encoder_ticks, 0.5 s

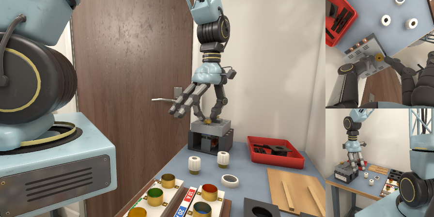R joints 20 16 28 125 -10 44 -157, 550 36 139, -3 0 -100, -99 15 3, 24, tips 0 -25 176, 30 125 157, 0 22 178, -30 125 157. Torso joints 480. Camera 88 -397 264, 53 83 -17, 84 -54 0
2279,2225,2361,3467,1933,2543,260,24,0,-25,176,30,125,157,0,22,178,-30,125,157,480

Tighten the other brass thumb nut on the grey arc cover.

2306,2232,2398,3468,1903,2546,84,2,0,-20,175,30,125,158,0,14,177,-30,124,158,480
